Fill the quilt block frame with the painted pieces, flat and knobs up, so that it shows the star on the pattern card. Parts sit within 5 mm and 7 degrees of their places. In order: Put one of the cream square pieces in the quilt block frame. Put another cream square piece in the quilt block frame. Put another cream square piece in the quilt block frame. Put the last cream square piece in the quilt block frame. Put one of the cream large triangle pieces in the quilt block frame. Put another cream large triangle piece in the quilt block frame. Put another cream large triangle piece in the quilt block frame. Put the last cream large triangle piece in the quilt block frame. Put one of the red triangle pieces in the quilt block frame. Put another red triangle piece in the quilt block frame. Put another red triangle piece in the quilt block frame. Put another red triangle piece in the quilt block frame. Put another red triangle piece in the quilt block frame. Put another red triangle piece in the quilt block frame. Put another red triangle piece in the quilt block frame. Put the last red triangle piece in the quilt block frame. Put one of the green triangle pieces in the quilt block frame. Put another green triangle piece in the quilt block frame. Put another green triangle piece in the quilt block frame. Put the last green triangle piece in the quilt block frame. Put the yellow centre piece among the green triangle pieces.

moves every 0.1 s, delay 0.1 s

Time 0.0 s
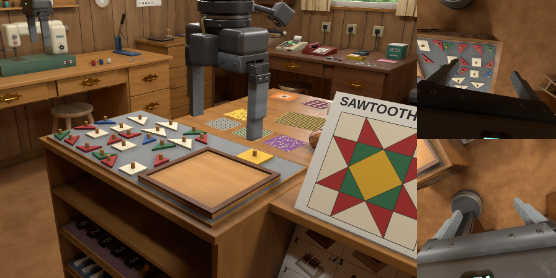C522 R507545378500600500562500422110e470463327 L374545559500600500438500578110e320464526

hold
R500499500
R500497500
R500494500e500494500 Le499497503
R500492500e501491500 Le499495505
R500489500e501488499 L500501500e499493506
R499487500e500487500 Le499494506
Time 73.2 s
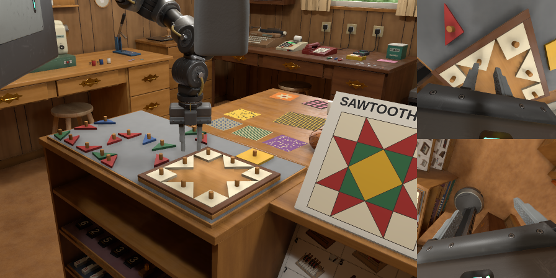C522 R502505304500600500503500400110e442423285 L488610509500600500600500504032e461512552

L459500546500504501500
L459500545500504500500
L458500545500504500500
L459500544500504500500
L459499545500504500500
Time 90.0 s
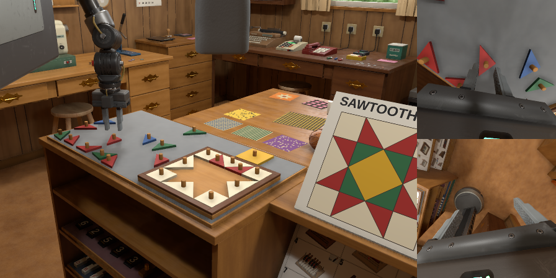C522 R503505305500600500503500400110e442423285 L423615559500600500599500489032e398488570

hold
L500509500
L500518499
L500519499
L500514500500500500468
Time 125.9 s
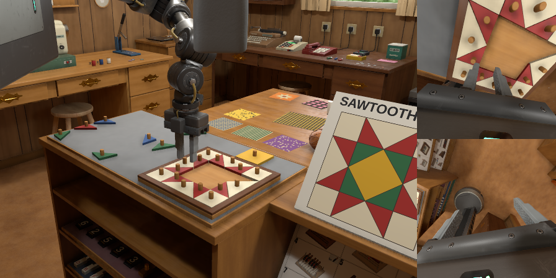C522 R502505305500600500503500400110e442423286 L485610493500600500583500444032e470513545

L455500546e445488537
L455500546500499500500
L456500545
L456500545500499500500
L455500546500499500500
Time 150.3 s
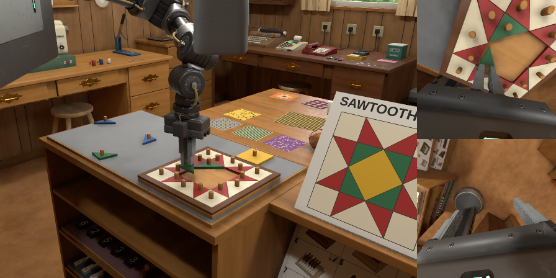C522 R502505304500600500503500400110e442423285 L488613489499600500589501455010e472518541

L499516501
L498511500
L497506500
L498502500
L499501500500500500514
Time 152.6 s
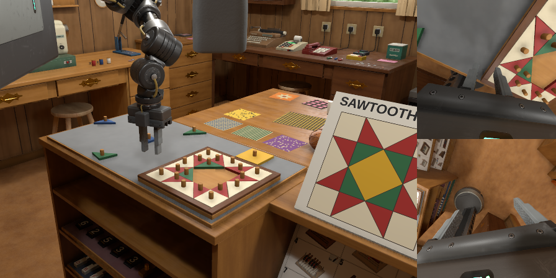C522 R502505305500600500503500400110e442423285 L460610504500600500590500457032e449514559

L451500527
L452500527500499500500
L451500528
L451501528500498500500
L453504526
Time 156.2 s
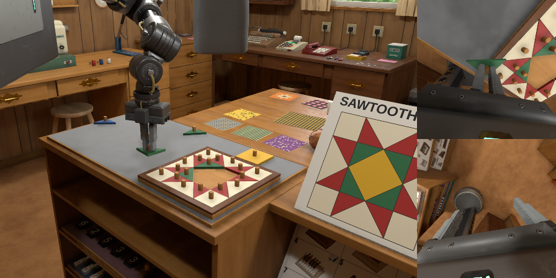C522 R502505304500600500503500400110e442423285 L464607499499600500595500469010e452515557

L554500466500497499500e554493462
L555500467500497500500
L553500467500497500500
L551501468500497500500
L547504470500497499500
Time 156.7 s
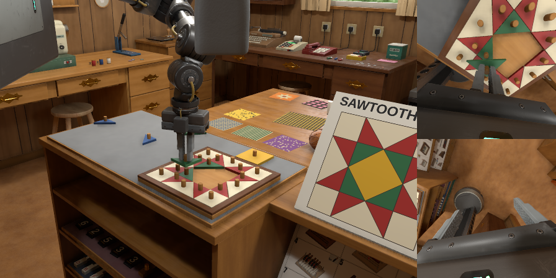C522 R502505304500600500503500400110e442423285 L490607483499600500596501473010e476514539

L537509477
L525511484500498499500
L511509493
L504504497
hold
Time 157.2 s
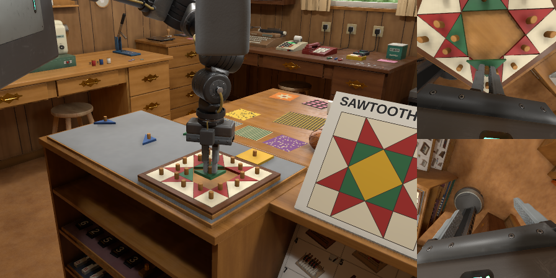C522 R503505304500600500503500400110e442423285 L503611475500600500597500477010e485517526

hold
L499500501
hold
hold
L500500501
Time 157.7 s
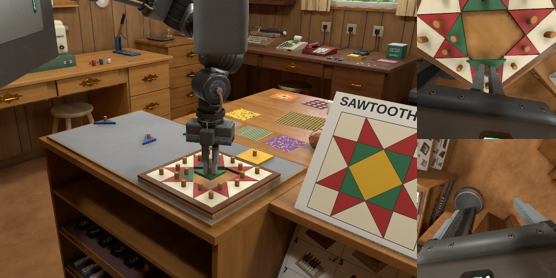C522 R502505304500600500503500400110e442423285 L503611475500600500597500476010e485517527

hold
hold
hold
L499508500
L499516500
L499519500
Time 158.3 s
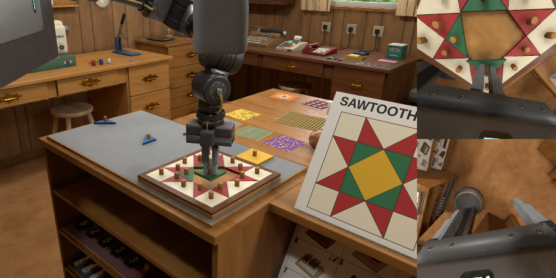C522 R502505304500600500503500400110e442423285 L503613475500600500597500476010e484517527

L500516500
L500510498
L500506497
L500502497
L500502498500500500515
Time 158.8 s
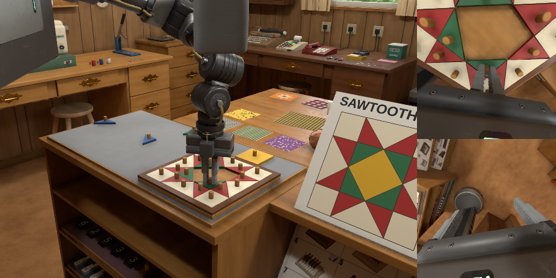C522 R502505305500600500503500400110e442423285 L503618474500600500597500477010e484522525

L500501499500500500512
hold
hold
hold
hold
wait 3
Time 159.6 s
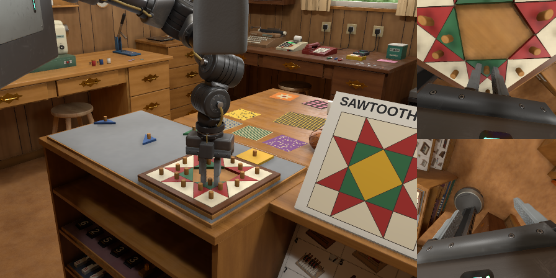C522 R502505304500600500503500400110e442423285 L503619474500600500597500477022e484522525

hold
L500486500e504488501
L500474502
L499473515
L495483531500499501509
L493493547
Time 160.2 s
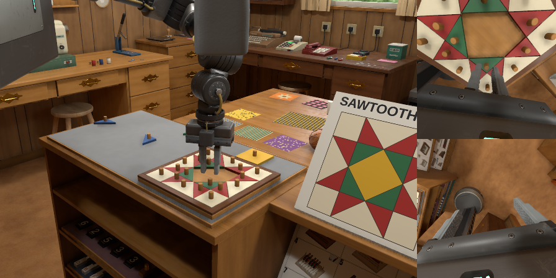C522 R502505304500600500503500400110e442423285 L502611477500600500597500477022e484517527

L492497556500498500500
L492500561
L492500561500498500500
L492500560
L491500560500498500500e464487531
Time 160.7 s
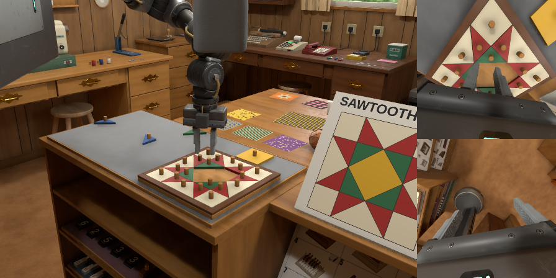C522 R502505305500600500503500400110e442423285 L499610504500600500598500479031e470512545

L492500560
L492500562
L492500561500499500500
L491500561500498500500
L492499560
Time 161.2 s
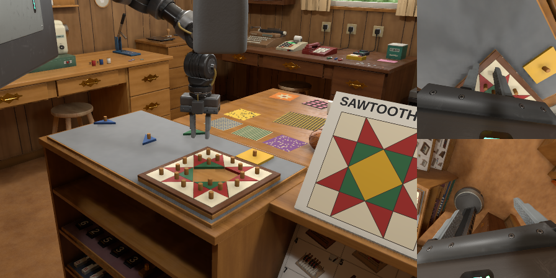C522 R502505305500600500503500400110e442423285 L495610533500600500598500481031e453507558

L492499560500498500500
L492499560
L492500561501498500500
L492502560e491497504
L492505558500498499500e497499502
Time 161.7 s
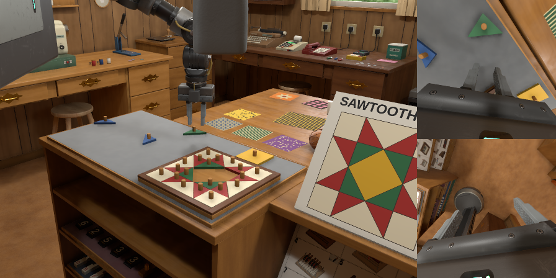C522 R502505304500600500503500400110e442423285 L491610562499600500599501484031e443504563

L494510545
L496514530
L498513513501500500500
hold
hold
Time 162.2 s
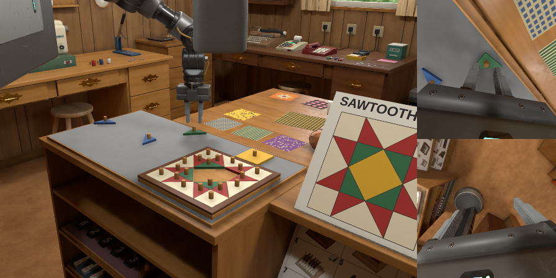C522 R502505305500600500503500400110e442423285 L489615578500600500599500485031e443506563

hold
L500499500
L500504500
L500513500
L500518499
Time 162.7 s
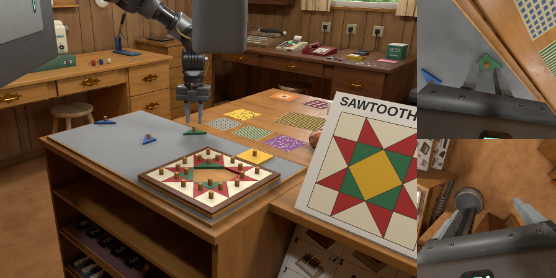C522 R502505305500600500503500400110e442423285 L489616578500600500599500485031e443507563

L500516499
L501510500500500500468
L500506500
hold
hold
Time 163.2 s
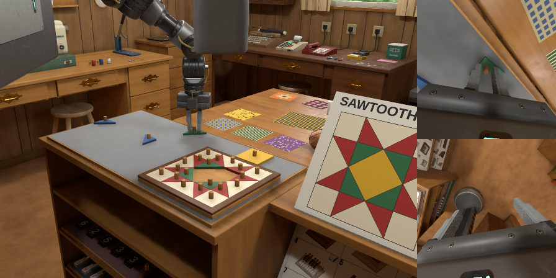C522 R502505305500600500503500400110e442423285 L489622578500600500599500485016e446511561

hold
hold
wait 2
L500486499
L500472497500503500500
L503464489500509500500
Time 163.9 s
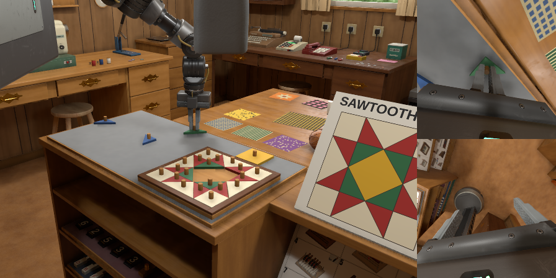C522 R502505305500600500503500400110e442423285 L490619578500600500599500485011e446510561

L506468479500516500500
L510477469500521501500
L512486463500523501500
L513494460500522501500
L514498459499522500500
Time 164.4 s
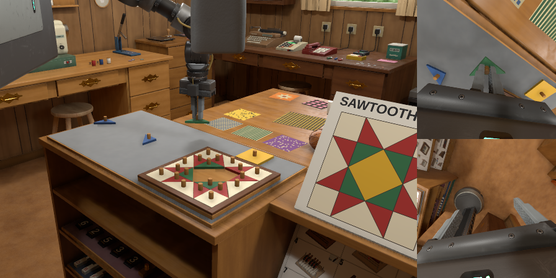C522 R502505304500600500503500400110e442423285 L493607566500600501590500457011e443502564

L514499459499522500500e517498493
L513500459500522500500
L513500458500522500500
L512500458500521500500
L513500458499521500500
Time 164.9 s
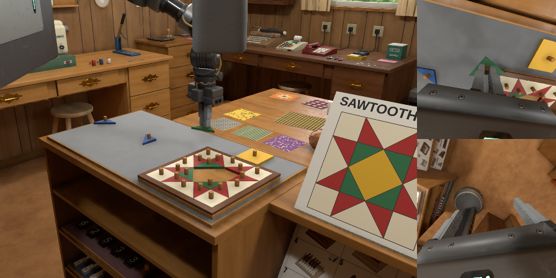C522 R502505305500600500503500400110e442423285 L500607546500600500569500428011e451502560

L513500459499521500500
L513500460500522500500
L513500459500522500500
L513500459500522500500
L513500458500521500500e527500480
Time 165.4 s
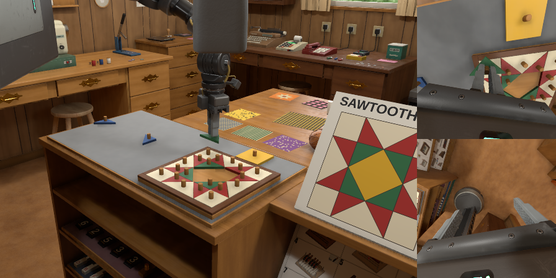C522 R502505305500600500503500400110e442423285 L506607526500600500539500408011e461504554

L513500459500522500500e528499478
L513500459500522500500
L513500459500522500500
L514500458500522500500
L513501459500521500500
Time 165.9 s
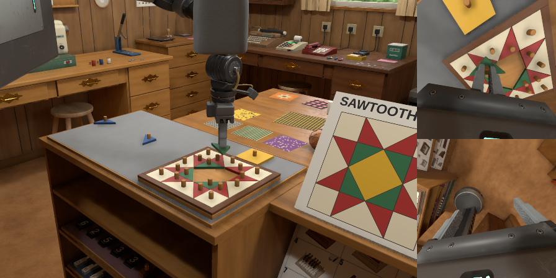C522 R502505305500600500503500400110e442423285 L512607506500600500503500400011e474504543

L512504461500521500500
L510509467499519500500
L508512476499515500500
L504509487500508500500
hold
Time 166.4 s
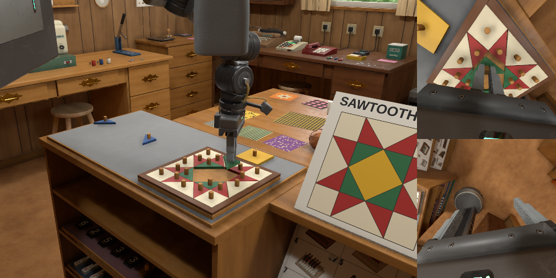C522 R502505304500600500503500400110e442423285 L517610491499600500473500404011e485507531

hold
hold
hold
L499508500
L499516500
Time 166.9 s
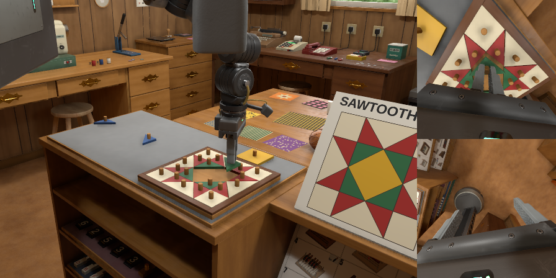C522 R502505304500600500503500400110e442423285 L517611490500600500472500404011e485508529

L499520500
L500516501
L501510500
L503505499
L503503499
